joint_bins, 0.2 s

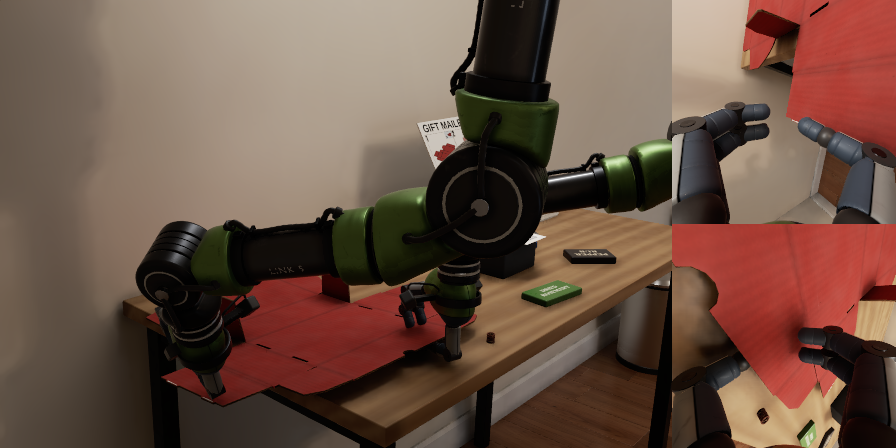R joints -38 -10 89 3 -81 53, 389 -56 19, 58 -16 -80, 77 -21 60, 28, tips 0 -23 130, 12 22 131, -12 22 131. L joints 26 -2 81 24 -78 -44, 521 280 60, 75 -39 -53, -61 -9 -79, 27, tips 0 23 129, 12 -22 130, -12 -22 131. Torso joints 777. Base. Camera -265 811 501, 67 -69 -27, -72 -70 1

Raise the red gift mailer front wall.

128 128 128 128 128 128 57 128 128 128 128 128 128 128 128 128 97 123 151 130 112 223 55 128 128 128 128 128 128 128 128 128 128 128 128 128
